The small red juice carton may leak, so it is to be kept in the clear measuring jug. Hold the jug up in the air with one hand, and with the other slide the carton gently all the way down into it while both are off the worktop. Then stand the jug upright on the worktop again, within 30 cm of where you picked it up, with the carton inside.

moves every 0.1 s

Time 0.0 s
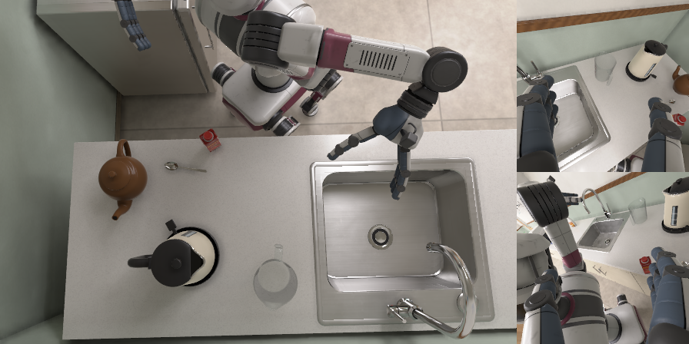C581 R444677366569539439428543446126t500425645i523574647m500574647r477574647e374697462 L556679280458559431412493547126t500576645i523426647m500426647r477426647e505656341

hold
Ri500503499r500503499
Ri500511495r500511495
Ri500517491r500517491
Ri500519489r500519489
Ri500514491r500514491
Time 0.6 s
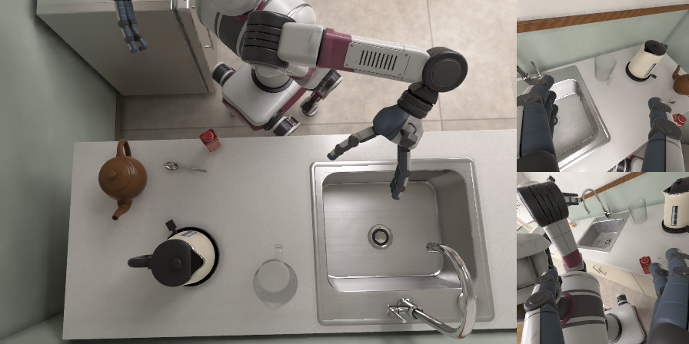C581 R445677366569539439428543446126t500425645i523591638m500574647r477591638e374697462 L556679280458559431412493547126t500576645i523426647m500426647r477426647e505656341

Ri500512491r500512491
Ri500509493r500509493
hold
Rt500501500i500504497m500499500r500504497
R501502497500498501500t500509500m500491500 L498505497499501501500
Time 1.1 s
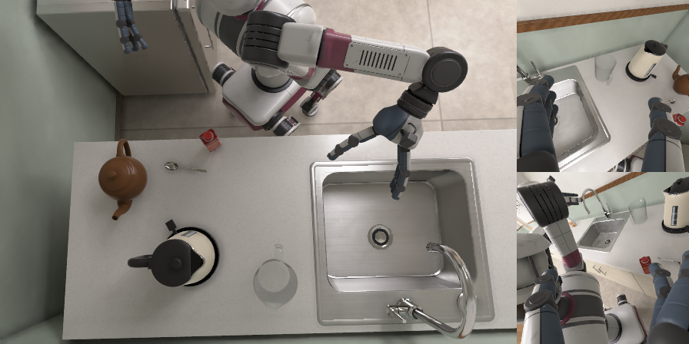C581 R445677366569539439428543446126t500425645i523602629m500573647r477602629e374697462 L556679280458559431412493548126t500576645i523426647m500426647r477426647e505656341

R502506493499495503500t500512500m500488500 L496513492499503502500
R504511487498491505500t500511500m500489500 L493523484498506502500
R506515483498488507500t500509499m500490499 L490531479497508503500e505503485
R507518480498486509500t500508499m500489499 L487536476496509505500e507504480
R508519479497485510500t500507500m500489500 L486539474496510505500e510504477
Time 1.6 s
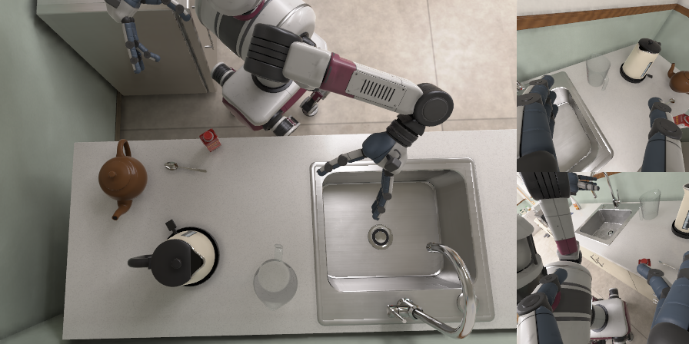C581 R447683359574545450435534432100t500439645i523603629m500556647r477603629e372697450 L551692271447553434419491558126t500576645i523426647m500426647r477426647e507658335

R508519478497485509500t500506500m500488500 L487540474496510505500e513505475
R508519478497485509500t500507500m500487500 L487540474496510505500e515507473
R507520478497485510500t500508500m500488500 L487540474496510505500e517508472
R507520478497485510500t500509500m500488500 L487539474496510504500e519510471
R508519480497485509500t500509500m500489500 L489537475496510504500e519512470
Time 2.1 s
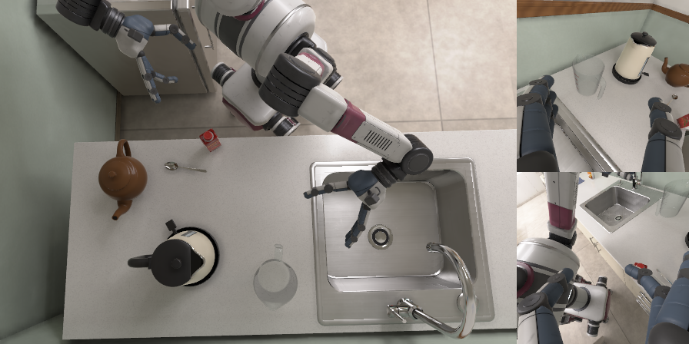C581 R452695347577557472454518413071t500449645i523603629m500538647r477603629e374697429 L543715256429542443434489574126t500576645i523426647m500426647r477426647e515661320

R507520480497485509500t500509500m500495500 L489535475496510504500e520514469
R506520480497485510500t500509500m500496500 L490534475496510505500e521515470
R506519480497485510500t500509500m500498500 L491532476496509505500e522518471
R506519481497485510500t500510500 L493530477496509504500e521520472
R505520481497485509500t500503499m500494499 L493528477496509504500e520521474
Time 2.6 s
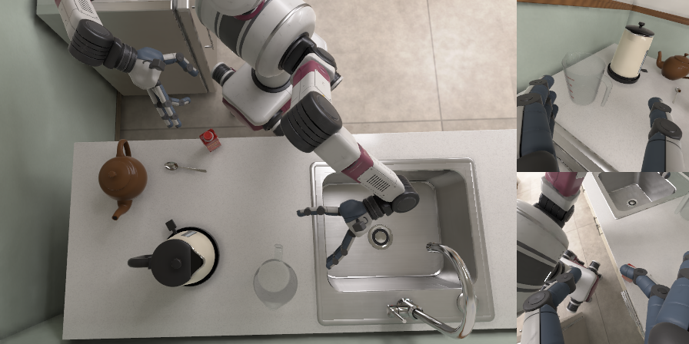C581 R455705338572568488477508403055t500460645i523603629m500532647r477603629e380698410 L538731244417533454448490585126t500576645i523426647m500426647r477426647e527671304

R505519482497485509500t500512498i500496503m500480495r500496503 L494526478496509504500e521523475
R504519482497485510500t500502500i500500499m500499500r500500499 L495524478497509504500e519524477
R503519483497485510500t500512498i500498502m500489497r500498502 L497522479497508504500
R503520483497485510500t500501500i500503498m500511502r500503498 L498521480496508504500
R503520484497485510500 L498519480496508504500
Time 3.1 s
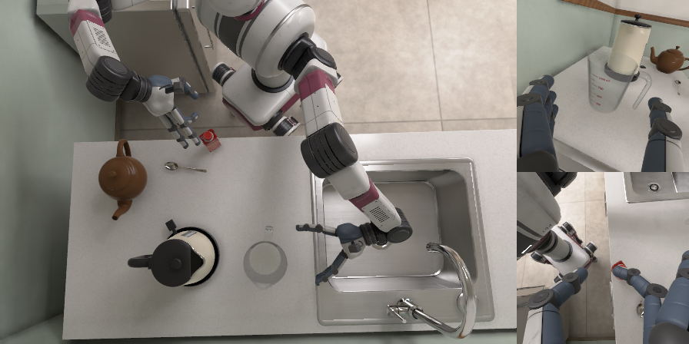C581 R457717328559581504508500400037t500469644i523602629m500524645r477602629e390699394 L536744232408522468466493594126t500576645i523426647m500426647r477426647e538684292

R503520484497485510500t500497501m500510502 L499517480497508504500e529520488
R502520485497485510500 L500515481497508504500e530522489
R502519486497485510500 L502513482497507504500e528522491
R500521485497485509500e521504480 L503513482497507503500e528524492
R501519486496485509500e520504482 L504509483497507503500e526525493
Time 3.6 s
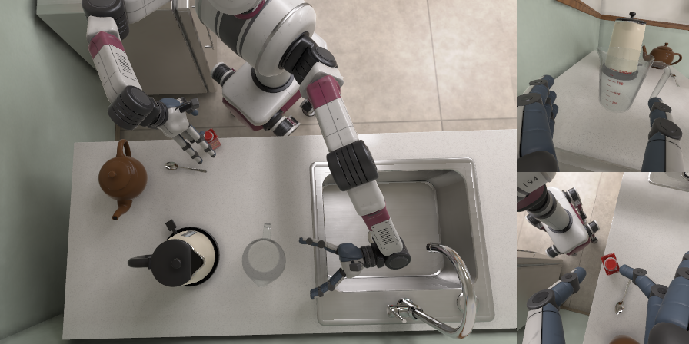C581 R457728320541590514536498407047t500467645i523603629m500531646r477603629e402699383 L536752222403514482481497598126t500576645i523426647m500426647r477426647e554696286

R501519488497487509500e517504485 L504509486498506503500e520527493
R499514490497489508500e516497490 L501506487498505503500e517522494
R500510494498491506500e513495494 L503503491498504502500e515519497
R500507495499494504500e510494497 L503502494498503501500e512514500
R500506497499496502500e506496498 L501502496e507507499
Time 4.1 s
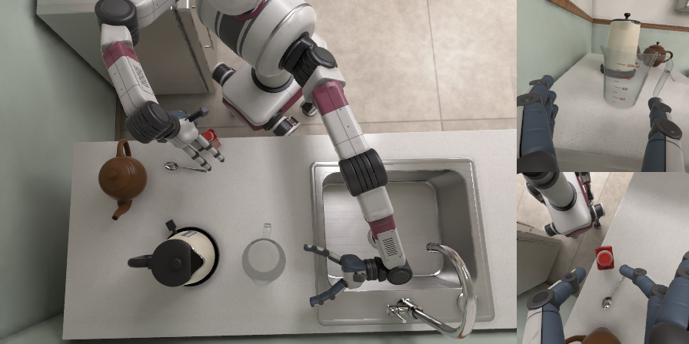C581 R457734316529594517551500414047t500467645i523603629m500531646r477603629e410698377 L538754217401510490490500599126t500576645i523426647m500426647r477426647e563708284

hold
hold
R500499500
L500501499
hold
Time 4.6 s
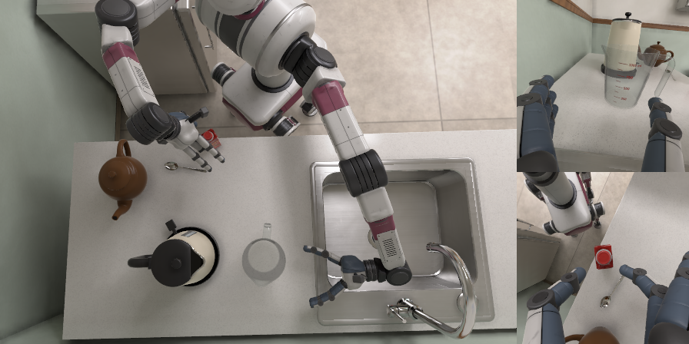C581 R457735315528595517552500415047t500467645i523603629m500531646r477603629e411698377 L537754216401510490490500599126t500576645i523426647m500426647r477426647e563709284

hold
L496499505500501500500
R499500500 L489498511500504498500e500487504
R498501500 L480497517500507496500
R499501500 L473497523500509494500
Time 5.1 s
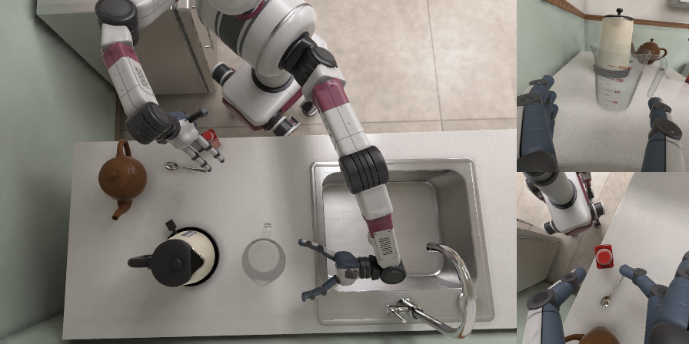C581 R456734316528595517552500415047t500467645i523603629m500531646r477603629e410698377 L531753222401513496496500600126t500576645i523426647m500426647r477426647e562704285

R500507499 L467500521500508495500
R502515500501499500500 L465502512500505497500
R504520500501498499500 L466505505
R505521500501498499500 L469506502
R504520501500498499500 L473505501e482497499
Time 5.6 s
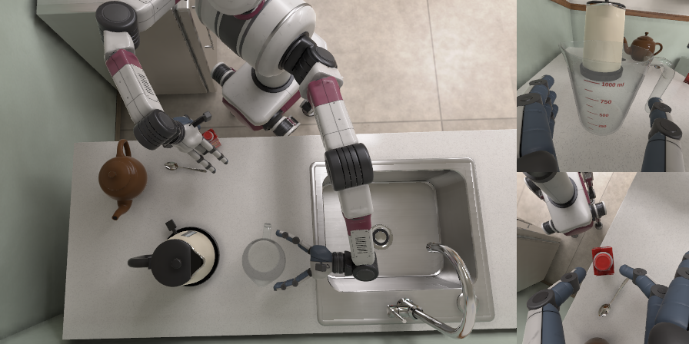C581 R458743316528594519554500416047t500467645i523603629m500531646r477603629e409701376 L514756227402517503503500600126t500576645i523426647m500426647r477426647e552697285

R504517502 L477504501
R503514502 L480503501
R504511502t500501500m500499500 L483502501t500499500i500501500m500501500r500501500
R504507503t500509500m500491500 L489502500t500491500i500509500m500509500r500509500
R502503502t500512500m500488500 L494501500t500488500i500512500m500512500r500512500
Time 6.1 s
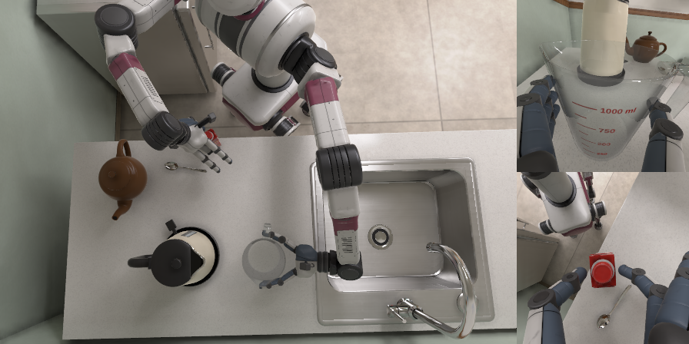C581 R460749317529594519555500417040t500470645i523603629m500528646r477603629e407704376 L505757227402517503503500600122t500571645i523431647m500431647r477431647e546696285

Rt500512500m500488500 L497500500t500489500i500511500m500511500r500511500
R501500501t500501500m500498500 L499500500t500492500i500497500m500511500r500511500
R502500501t500504498i500498502m500492497r500498502 L499500500t500502501i500502501m500499500r500499500
Rt500508497i500495505m500484494r500495505 L499500500t500497503i500506502m500501501r500500501
R501500501501500500500t500512496i500492507m500482493r500492507 L499500500t500490504i500509502m500504502r500501501
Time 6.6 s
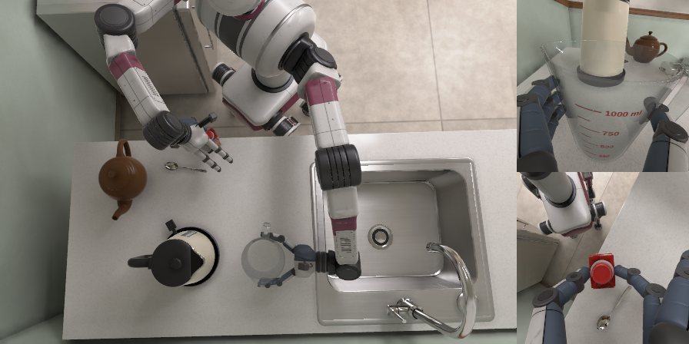C581 R460750317529594519555500416031t500474645i523600631m500523646r477600631e407704376 L504757227402517503503500600115t500569646i523434647m500436647r477438647e545696285

Rt500514496i500493506m500481493r500493506 Lt500485503i500508501m500507501r500505501
Ri500494505r500494505 Lm500507501
Ri500493505r500493505 L500500500i500510501m500508501r500505500
Li500511502m500509502
R500495499500502500500 L498499504
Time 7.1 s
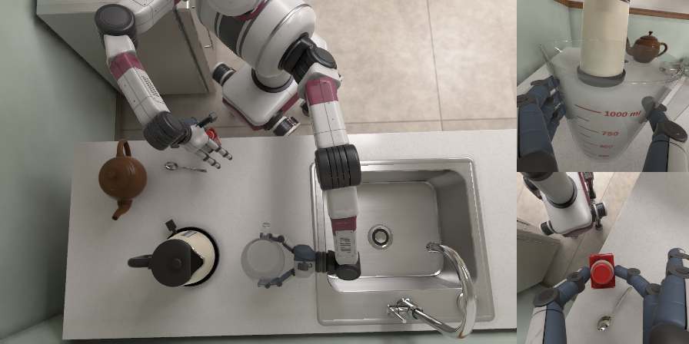C581 R460749317529594519555501416030t500475645i523590639m500522646r477590639e407704376 L504757227402517503503500600112t500566646i523434646m500437647r477440647e545696285

R500488498500506500500i500497502r500497502e500496502 L494497511500501500500
R500478498500511500500i500496502r500496502e500491504 L488494519499502500500
R500470497500515500500e502484506 L484492526499502500500
R501466497500518500500e503481507 L482491530500502500500
R501464496500519500500i500496502r500496502e503481509 L480491532500503500500
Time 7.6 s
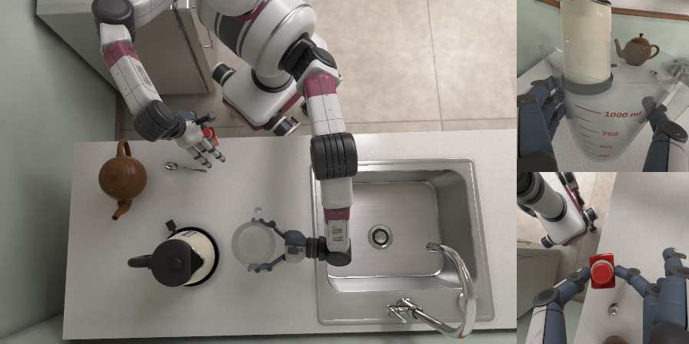C581 R461735316532594512532501405030t500475645i523586642m500522646r477586642e408698379 L496754240402517505505501600112t500567646i523434646m500437647r477440647e541687289

R501463496500519500500i500495502r500495502e505481508 L479492532500503500500
R500463496500519500500 L480491532500503500500
R501463496500519500500i500496502r500496502 L481491533501503500500e486481515
R501464496499519500500i500496502r500496502 L480491533501504500500e483483515
R501464496500519500500 L479492533500504500500e478484516
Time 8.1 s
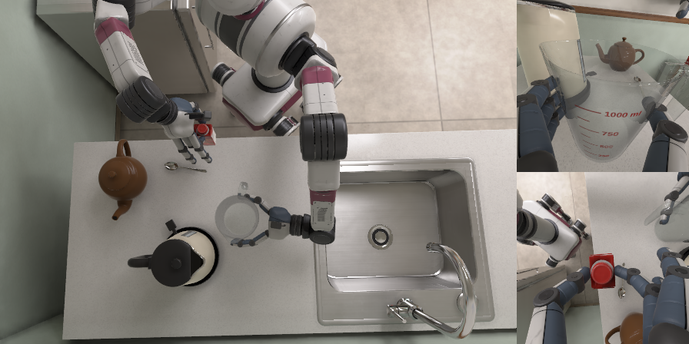C581 R461716313534594499496500400030t500475645i523579645m500522646r477579645e412687383 L485749257402517510510500599112t500567646i523434646m500437647r477440647e534676297

R501464496500519500500 L479491532500503500500e472485518
R502463496500519500500 L480491532500503500500e475485519
R501464497500519500500 L481491533500503500500e484485519
R501465496500519500500 L481491532500503500500e486486519
R501467495499519500500 L481491532500503500500e475489521
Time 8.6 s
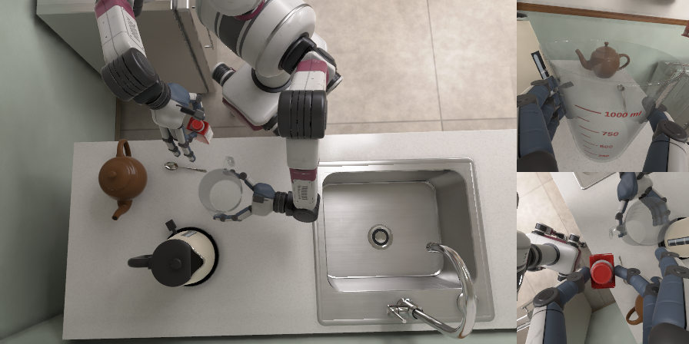C581 R462698311532594489465501406030t500475645i523578645m500522646r477578645e421677386 L475745273402517514514501599112t500567646i523434646m500437647r477440647e522668308

R500473494499519500500 L481493530500503500500e472492521
R498480492500519500500 L482494528500503500500e480493519
R498487490500519500500 L484494526501503500500e488491518
R499492489500519500500 L487493525e491491518
R498498489500519500500 L487495525500502500500
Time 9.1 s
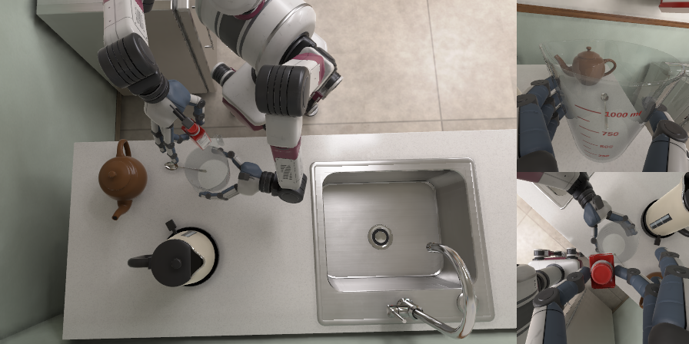C581 R461688305525594477431501427030t500475645i523578645m500522646r477578645e430673386 L465741290403517518519500598112t500567646i523434646m500437647r477440647e512664318

R496503487500519500500 L487496522500503500500
R496504488500517500500 L489497519
R498503490499514500500 L491496517500502500500e491497513
R498501493499511501500 L493496514e488499512
R497501495500508500500 L495498510500501500500e489501509
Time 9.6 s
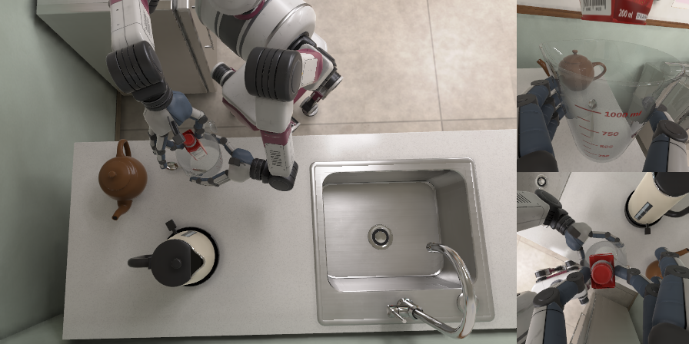C581 R459690300518594471414500448030t500475645i523578645m500522646r477578645e433673385 L460740299404518522522500598112t500567646i523434646m500437647r477440647e508661326

R499501497500505500500 L497499505
hold
hold
L501500500t500488502i500511502m500507501r500505501
hold
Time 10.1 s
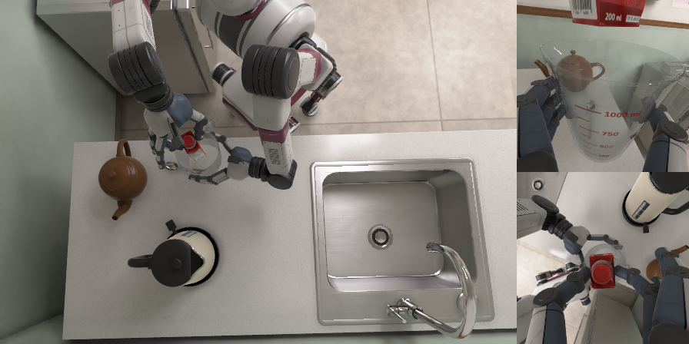C581 R459691299517594470413500451030t500475645i523578645m500522646r477578645e433673385 L459739300404517522522500597112t500567646i523434646m500437647r477440647e506661327

hold
R500509500 L500495500e493500506
R500520500 L500489500e487500513
R498529501 L499486501e483502517
R499533501 L499485500e483501519
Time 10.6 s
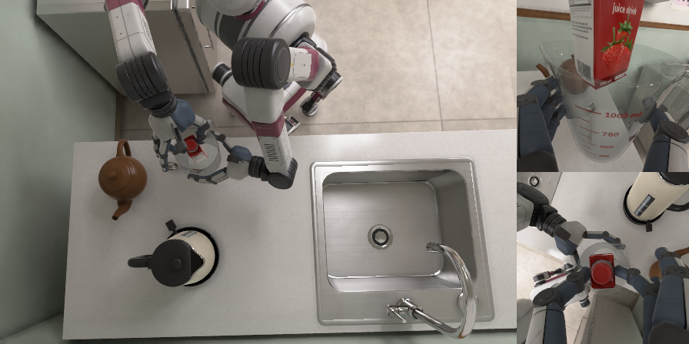C581 R459700299517594470413500451030t500475645i523578645m500522646r477578645e427673387 L459735300404518522522500597112t500567645i523434646m500437647r477441647e501661332

R500533500 L500484500e484502518
R500531500 L500484500e487502516
R499525501 L500488500e490502511
R499519501 L500493500e494501506
R500514500 L500496500e497500503
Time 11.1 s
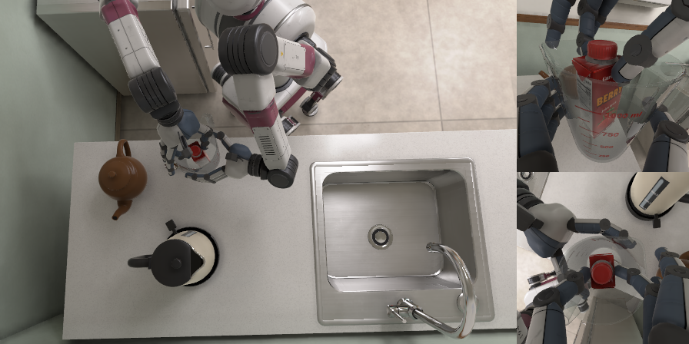C581 R459715299517594470413500451030t500475645i523578645m500522646r477578645e419676389 L459729300404518522522500597112t500567645i523434646m500437647r477441647e495662339

R501512500
R500510500
R500509500
R500505501
hold
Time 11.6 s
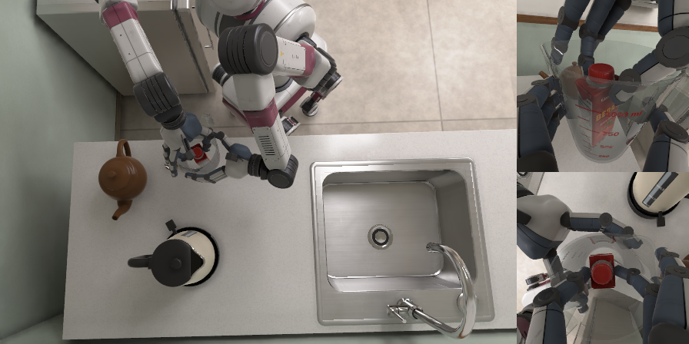C581 R459719299517594470413500451030t500475645i523578645m500522646r477578645e418676389 L459729299404518522522500597112t500567645i523434646m500437647r477441647e495662339

hold
hold
R500500500t500510497m500486496
R500499500t500503499m500495499
R500498500t500499500m500501500
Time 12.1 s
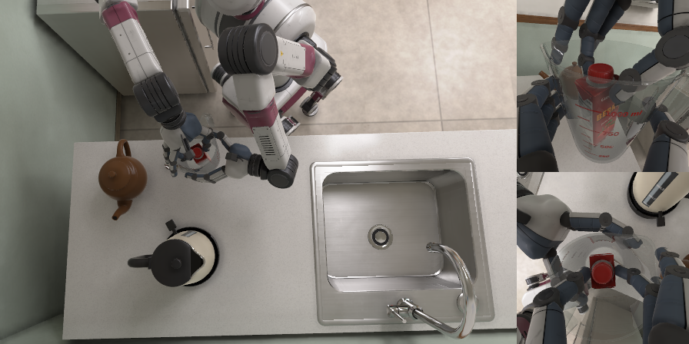C581 R459719299517594470413500451031t500475645i523578645m500523646r477578645e418676389 L459729299404518522522500597112t500567645i523434646m500437647r477441647e495662339

R500496500t500498500m500502500
R499487502t500497500m500503500
R498478504t500496500m500503500e502497502
R498473506i500509495m500503500r500509495 L502500499
R496472508t500496500i500514492m500504500r500514492 L503502496
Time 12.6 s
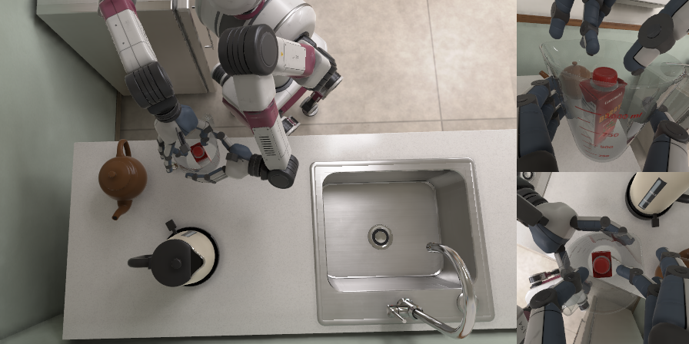C581 R458709301517594470413500451039t500470645i523581644m500527646r477581644e419675390 L460729299404517522522500597112t500567645i523434646m500437647r477441647e495662339

R493475514t500490500i500514492m500511500r500514492 L509509486500499500500e514499480
R489481521i500513491r500513491 L515515476500498500500e520502467
R488487525t500492500i500511492r500511492 L519520470501497500500
R487492527i500509493r500509493 L520522467500497500500
R487493528 L520521467500497500500
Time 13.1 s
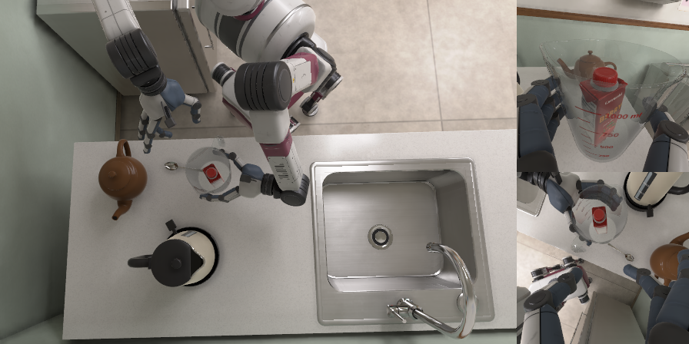C581 R452701313517594470413500451058t500461645i523599632m500537646r477599632e413670400 L468739285403517518519500598112t500567645i523434646m500437647r477441647e503666321

R487493527i500504497m500501500r500504497 L521521467500497500500e510519465
R488493526r500503498 L520521469500497500500e508521468
R488495524 L517520472500497499500e511519472
R490496520 L512518479e515513478
R493496517 L508516487e519507483
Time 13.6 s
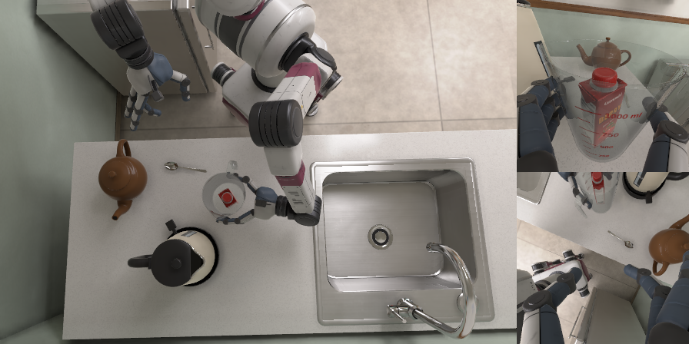C581 R445698325517594470413500451059t500461645i523602629m500538646r477603629e405668412 L477750270403518515515500599112t500567645i523434646m500437647r477441647e509676305

R494498514e489504509 L505514492500499500500e515507487
R494499512e488506507 L503514496t500491502i500509502m500505501r500504501
R493501512e490504508 L501514498t500497501i500503501m500502500r500501500
R494500511e493501509 L500512499t500501500i500499500m500499500r500499500
R497499508 L501507501t500502500i500498500m500498500r500498500
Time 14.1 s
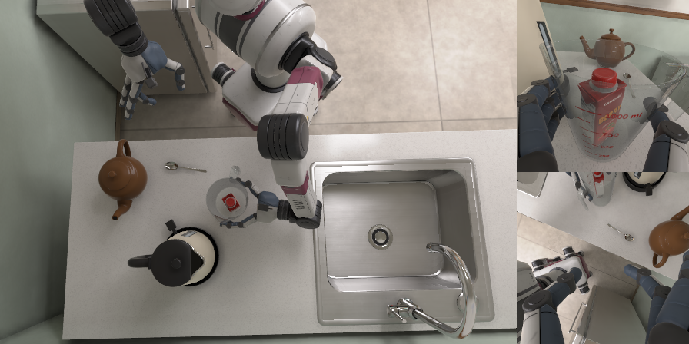C581 R442698332517594470413500451059t500461645i523602629m500538646r477603629e400669417 L478757269403517514514500599115t500569645i523433646m500436647r477440647e513681299

Lt500503500i500497500m500496500r500496500
R500501501 Lt500504500i500496500m500496500r500495500
Lt500507500i500494500m500491500r500489500
Lt500505500m500493501r500490500
R500499500 Lm500495500
